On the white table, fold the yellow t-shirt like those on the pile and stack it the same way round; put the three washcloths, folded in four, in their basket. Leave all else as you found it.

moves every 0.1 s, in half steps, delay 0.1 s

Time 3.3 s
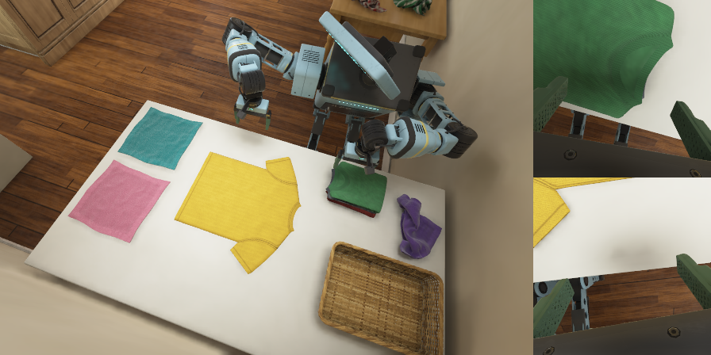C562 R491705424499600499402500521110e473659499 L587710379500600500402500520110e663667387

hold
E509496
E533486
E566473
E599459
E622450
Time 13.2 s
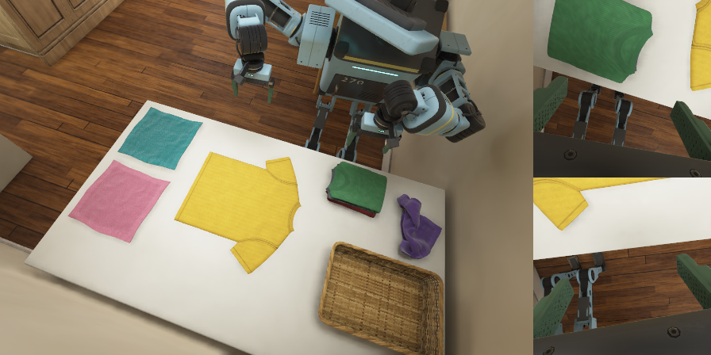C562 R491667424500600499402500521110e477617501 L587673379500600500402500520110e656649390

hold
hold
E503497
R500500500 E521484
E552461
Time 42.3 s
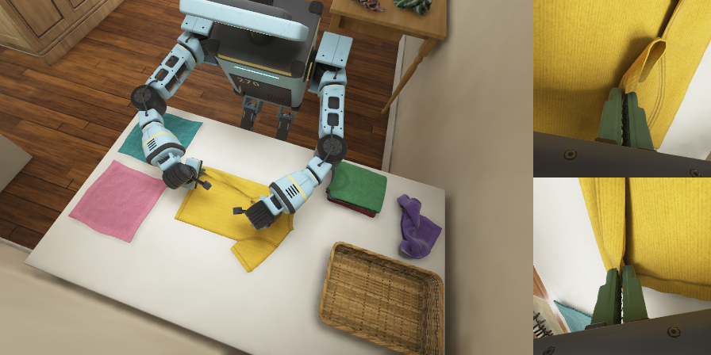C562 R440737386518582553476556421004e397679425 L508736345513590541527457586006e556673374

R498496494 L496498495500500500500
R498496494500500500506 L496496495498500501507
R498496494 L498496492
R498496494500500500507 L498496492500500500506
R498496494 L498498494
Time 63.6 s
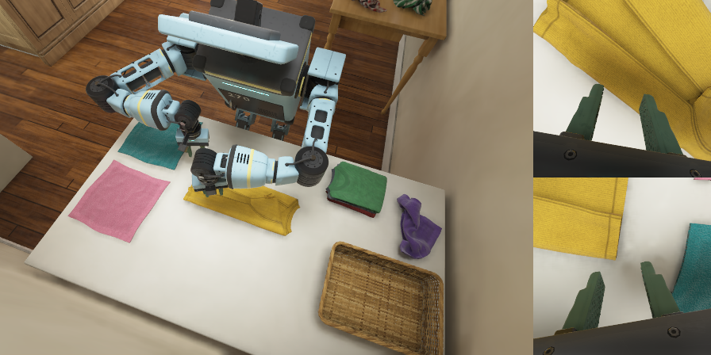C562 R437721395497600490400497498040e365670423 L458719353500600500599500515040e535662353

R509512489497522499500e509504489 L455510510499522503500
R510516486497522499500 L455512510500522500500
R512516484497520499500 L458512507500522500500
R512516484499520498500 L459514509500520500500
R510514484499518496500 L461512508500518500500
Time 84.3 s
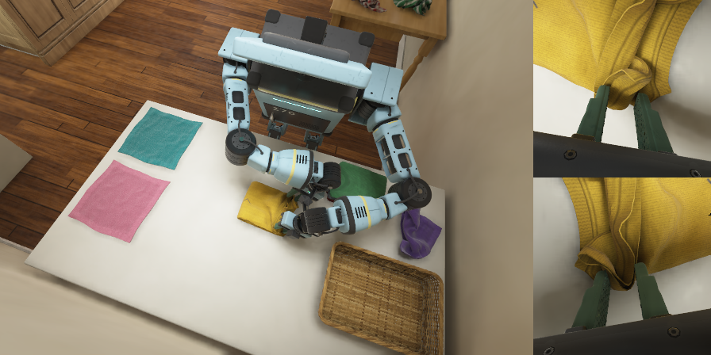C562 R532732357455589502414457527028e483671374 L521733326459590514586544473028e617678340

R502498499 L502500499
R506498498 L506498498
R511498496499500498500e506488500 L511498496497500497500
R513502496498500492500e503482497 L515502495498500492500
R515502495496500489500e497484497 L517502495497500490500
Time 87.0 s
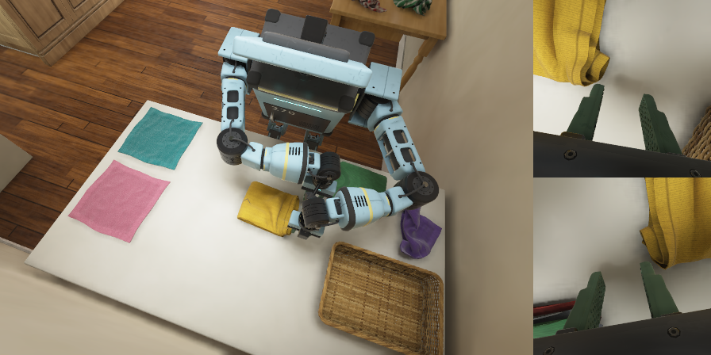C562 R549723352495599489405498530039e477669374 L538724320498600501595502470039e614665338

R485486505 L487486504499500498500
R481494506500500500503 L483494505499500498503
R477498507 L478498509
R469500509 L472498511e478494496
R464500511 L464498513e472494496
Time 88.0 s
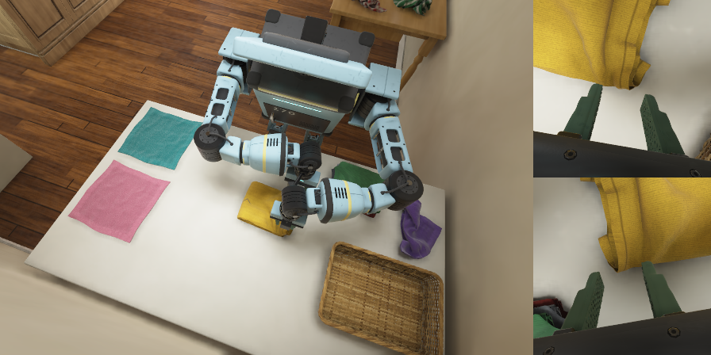C562 R532719357496599488405500530042e457667376 L521719327500600500595500470045e596662336

R441500520e440492516 L444500522
R439500519e441492520 L441500520
R439500519 L440498523
R439500521 L440500523
R441500520 L442502522
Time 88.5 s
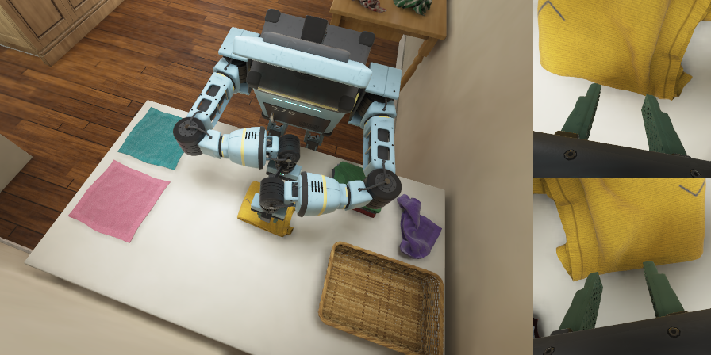C562 R517719362497599488405500530045e443667381 L507719332500600500595500470045e584662337

R441500518 L442500522
R443500518 L444500522
R447500518 L448500520e448494516
R464500513 L464500513
R485500505
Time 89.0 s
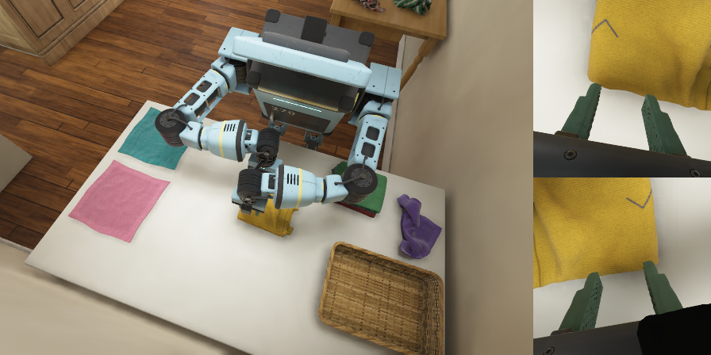C562 R500719368497599489405500530045e427667390 L490719338500600500595500470045e567662342

L500498500
hold
hold
hold
R494508502 L496508501
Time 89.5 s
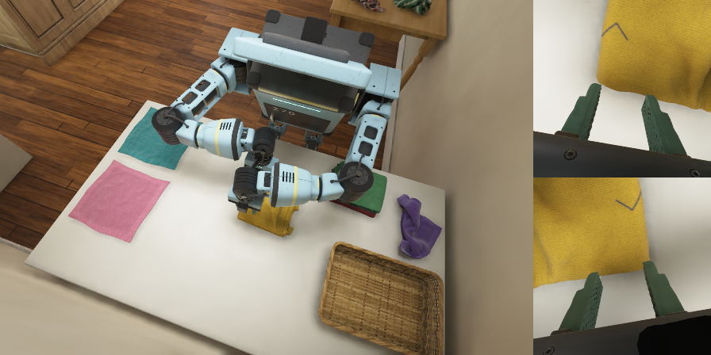C562 R500718368497599489405500530045e427667390 L490719338500600500595500470045e567662342

R490514503499500498500e486502510 L492514502499500498500
R489516505499500496500 L489518504499500496500
R487516506497500497500 L487518506499500496500
R487520506499500496500 L487520506499500496500
R487524504499500496500 L489522504499500496500
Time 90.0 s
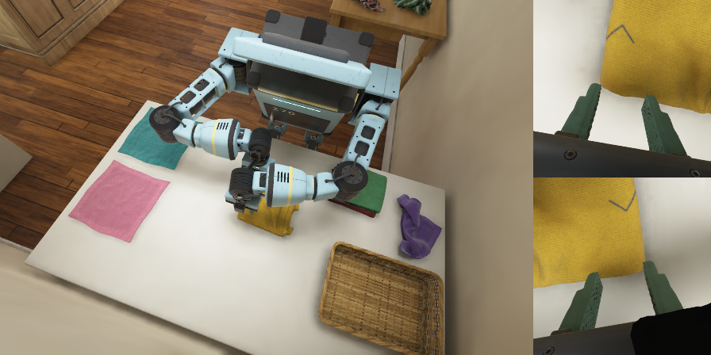C562 R497722369498599488405502530045e424669393 L488722339502600499595498470045e563664343

R489524504498500494500 L489524504499500496500
R489524505498500494500 L490526503499500496500
R490524503499500496500 L490526503498500494500
R492526502499500496500 L494526502498500494500
R496528501498500494500 L496526501499500496500
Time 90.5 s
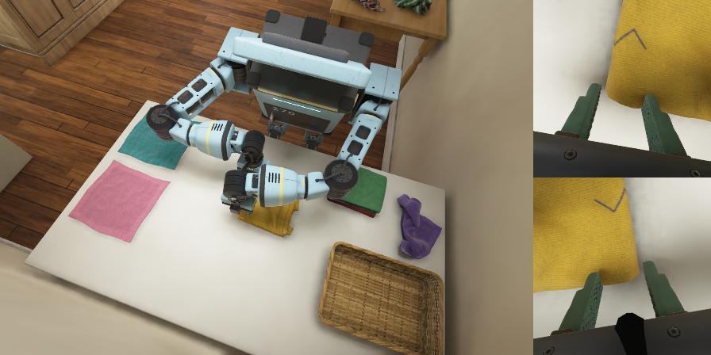C562 R494728371503599486405507530045e419673398 L485729340507600498595493470045e558667346

R498526501 L498526501499500496500
R498526501499500498500 L498526501
R499524498 L500524500
R502524499 L500524500
R502522499 L500522500
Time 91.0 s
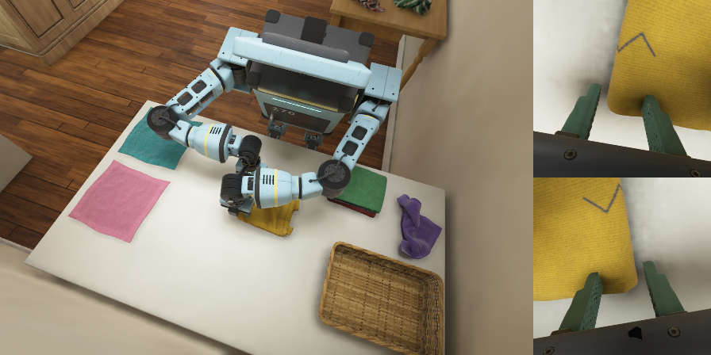C562 R493736371505599485405510530045e417678401 L484736340510600497595490470045e555671348

R500520500 L500520500
R500518500e499502503 L500518500
L500512500
R499506498500502500500
hold
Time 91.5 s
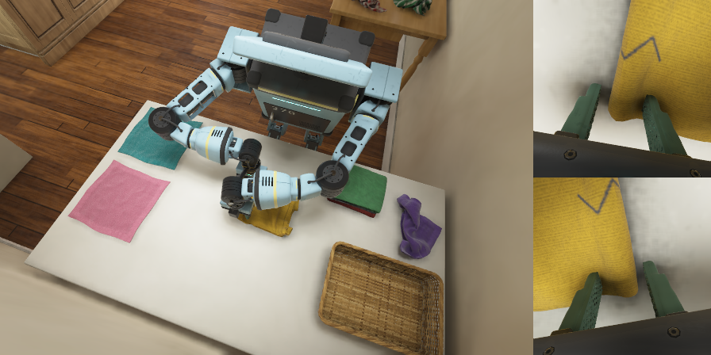C562 R494740371506599485405510530045e417680402 L484740341510599497595490470045e554673349

hold
R502504499500500500494 L502506499500500500493
R504504499500500500488 L506506498500500500488
R505504496 L506504498
R503504497501500502494 L505506496501500502493
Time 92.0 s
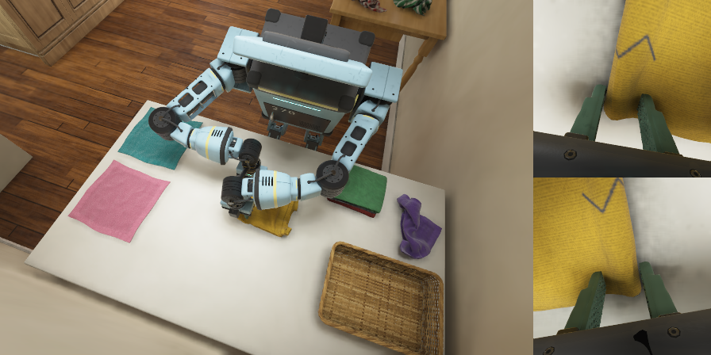C562 R494740371507599485405511530033e418680401 L485740340510599496595489470034e555673349

R506504498 L505506496
R506504498501500502493 L506504498501500502494
R505504496 L507506496
R503504497503500501494 L507506496502500499493
R506504498 L508506498
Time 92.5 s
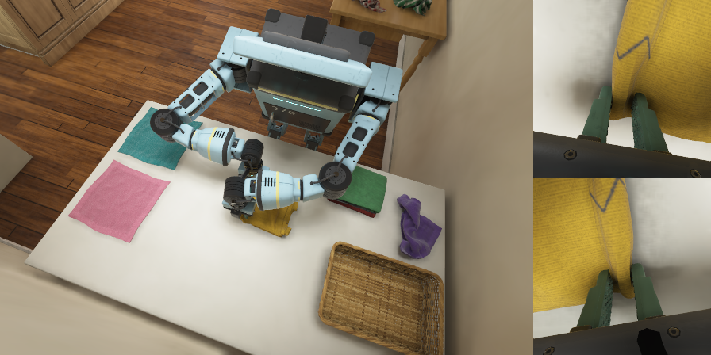C562 R496740370506599485405510530021e419680400 L486740340509600496595490470022e557673348

R506504498500500500493 L508506498500500500493
R506504498 L509506495
R506504498 L509506495
hold
hold
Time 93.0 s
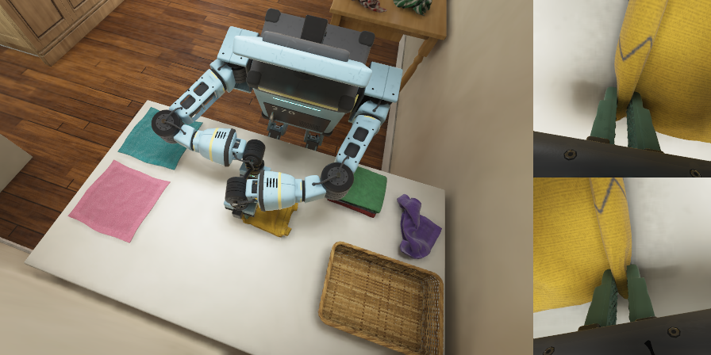C562 R497740370506599485405510530012e420680399 L488739340509599497595490470012e558673347

R500504500501500502494 L503506497500500500494
R500504500500500500494 L503506497500500500494
hold
hold
hold
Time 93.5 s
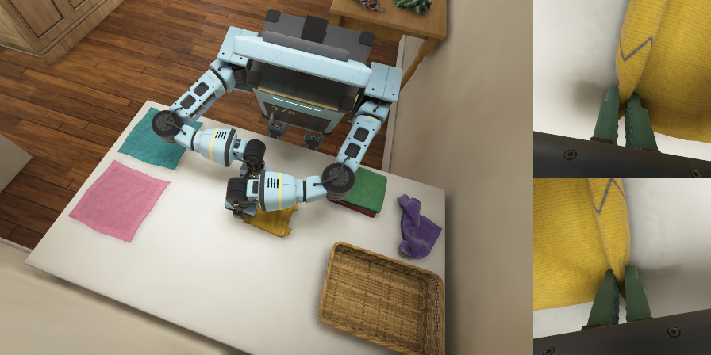C562 R497739370506599485405511530008e420680399 L488739340509600497595490470009e559673346

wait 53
R503492497503500503500 L505494496501500502500e508490493
R507480496504500507500 L507482496501500504500
R510474497502500508500 L509474495502500508500
R508470498502500508500 L509468495502500508500
R508466498502500508500 L510464497502500508500
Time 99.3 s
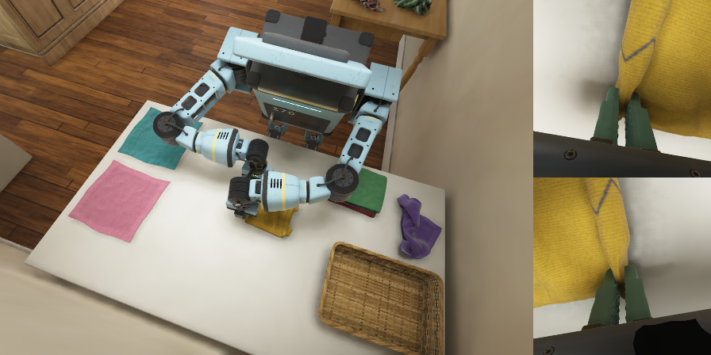C562 R499735369502599487405506531008e424677394 L489735339505600498595494470009e563670344

R510464497502500508500 L508462498502500508500
R511462496500500506500 L509462495502500506500
R511460496499500504500e517472482 L511460495501500504500
R511460495499498504500e516468483 L513460494
R515458493499500503500 L513458494
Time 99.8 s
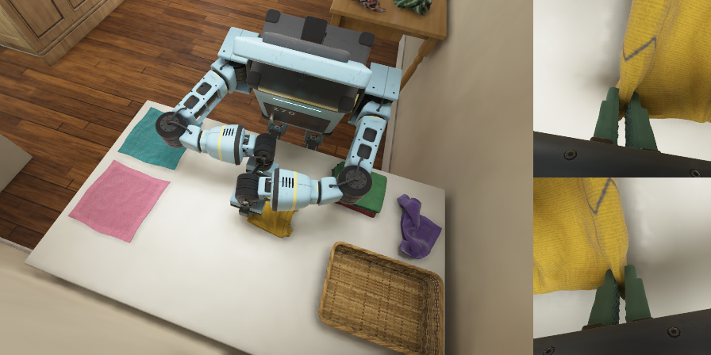C562 R501726368497599488405501531008e428672390 L492726338500600500595500469008e568666341

R517456493496500501500 L512456492
R514456491496500501500 L514454491
R514456491496500501500 L514454491e515470495
R514454491496500501500 L514454490
R514454491496500501500 L512454490
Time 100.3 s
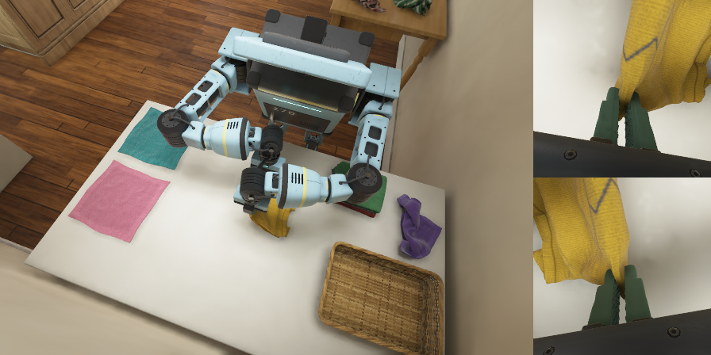C562 R505714366495599485405500531008e432665386 L495714336500600500595500469008e572659340

R512454490 L508452491
R506454492496500501500e507454496 L503454491
R504454492496500501500e504434501 L501454489500502500500
R501454491494502502500 L499454490500504500500
R496456489495506504500 L496454489500506500500
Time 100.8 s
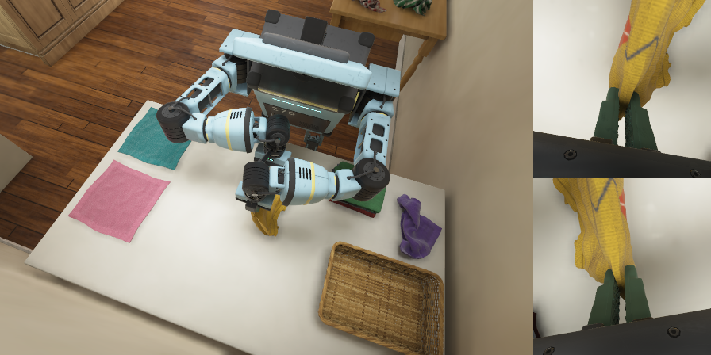C562 R508699363494598480405500531008e436651385 L497699333500600500595500469008e573651340

R496458487495508504500 L496460487500506500500
R495456485494506502500e504456505 L493456485500506500500
R495456483494506502500e502442512 L493458485500508500500
R495460483494508502500e503454510 L491460484500508500500
R497462482494506502500e508472504 L489462485500506500500
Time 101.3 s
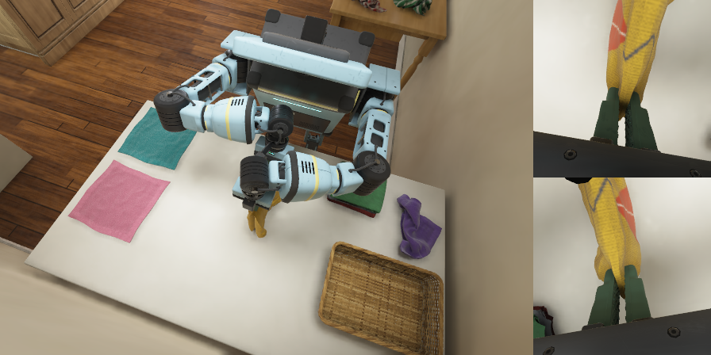C562 R506688358490597476407500537008e437639386 L496687329500600500593500463008e569646342

R496462480495506504500e509474503 L488464483498506501500
R496464480495506504500e508474504 L488464483498506501500
R497466482494506502500e505468509 L488466483500506500500
R495466483494506502500e505454515 L486466483
R495470483496504501500 L487474485500504500500
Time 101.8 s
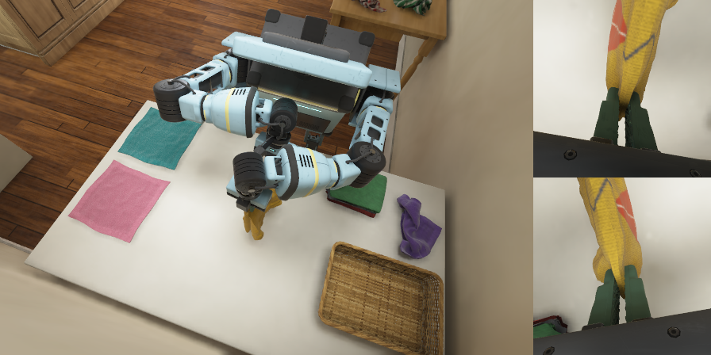C562 R505678353487595472409500542008e439633387 L493678325500600500591500458008e565641345

R497470482496504501500 L485472486498506501500
R495476485496504501500 L487478485
R497484490 L491486492500502500500
hold
hold
